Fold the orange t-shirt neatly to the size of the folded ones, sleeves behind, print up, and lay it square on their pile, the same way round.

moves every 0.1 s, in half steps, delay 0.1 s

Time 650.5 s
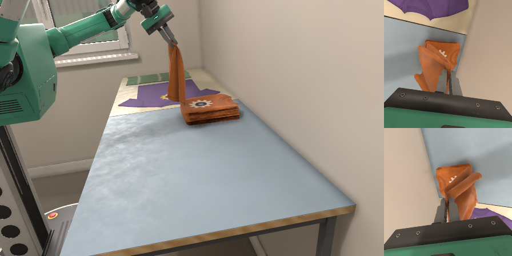C523 R484528508547587514414549484006e425445418 L480528539549587504586451516007e402499612

R568496508500500494500 L568496510502500494500e521502479
R572498506500500494500 L572498508502502494500e523500475
R574498507502502494500 L574496509500500494500
R576498509502502494500 L574498509500500494500
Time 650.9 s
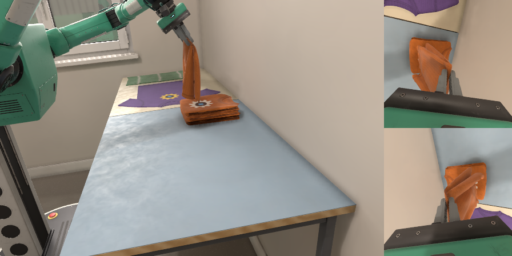C523 R502528510550585514416552485006e433452422 L498527541552585504584448515007e408500606

R576498509502500494500 L576498511502500492500
R574500509502500494500 L574500511502500492500
R572500508502500492500 L572498508500500494500
R570500508 L570500508500500494500e527506463
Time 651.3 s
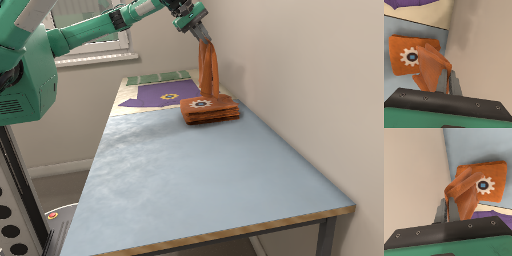C523 R516528512553583515418555485006e438457425 L512528543555584505582445515007e412501601

R568500508500502494500e539554521 L570500508502500492500e527504461
R566502508500502494500 L566500508502502492500
R564504506502500494500 L562502508
R558502508502500494500 L556502508500500494500
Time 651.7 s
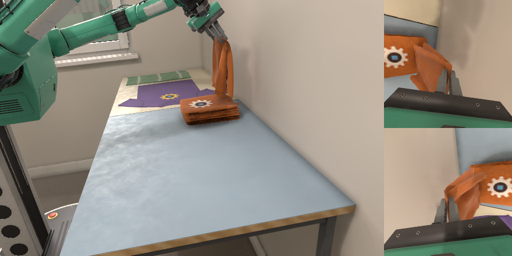C523 R531529514556582515420558486006e445467430 L527529545558581505580442514007e418502593

R552500506502500494500 L552502508
R544500506500500494500 L546502506502500494500
R540502503500502494500 L540500505
R534502505 L534500505500500496500
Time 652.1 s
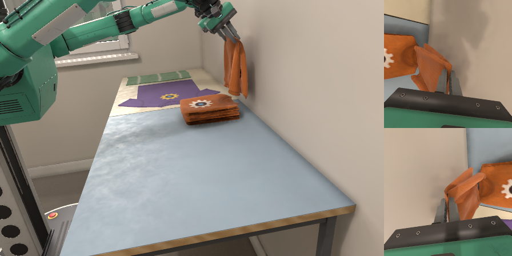C523 R542530516558580516421560486006e449474435 L538530547560580506579440514007e422504585

R526500503 L526500503500500496500
R512500500 L514498500
L502496500
R496496500502500498500
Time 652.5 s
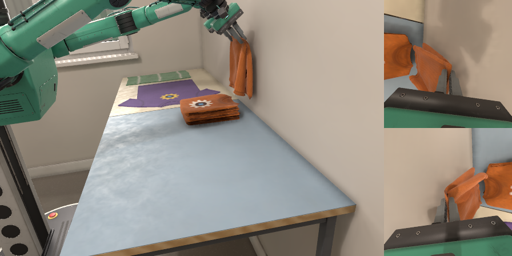C523 R547531517559579516422561486006e450479439 L544530548561579506578439514007e425505580

hold
R498498498500500498500
hold
hold
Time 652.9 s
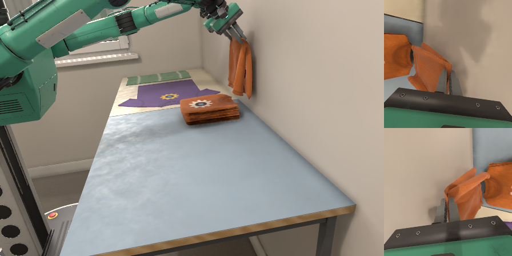C523 R547531517560579516423562486006e450479439 L543530548561579506578439514007e425505580

hold
hold
hold
hold
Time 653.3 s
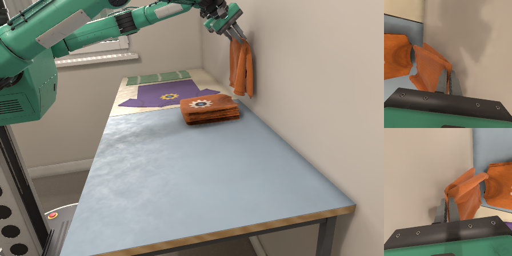C523 R547531517560579516423562486006e450479439 L543530548561579506578439514007e425505580

hold
hold
hold
hold
